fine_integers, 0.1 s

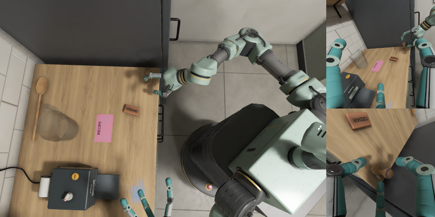R 554 109 95, 58 47 -67, 81 -46 37, 69, tips 0 -42 146, 37 21 147, -37 21 147. L 256 408 265, 94 -34 -7, -32 -92 21, 142, tips 0 82 147, 71 -41 147, -71 -41 147. Camera 297 290 966, 16 -15 -98, -68 -73 0
55357,10885,9521,-23202,-15990,-12440,6855,0,-4160,14639,3696,2119,14678,-3697,2119,14678,25581,40762,26495,20529,-1362,18411,14210,0,8202,14656,7109,-4106,14652,-7110,-4106,14652

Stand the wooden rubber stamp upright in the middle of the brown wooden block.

56085,10360,9570,-25337,-13946,-12776,5624,0,-3860,14639,3296,1919,14578,-3297,1919,14578,25589,40756,26507,20528,-1377,18423,14210,0,8202,14656,7109,-4106,14652,-7110,-4106,14652
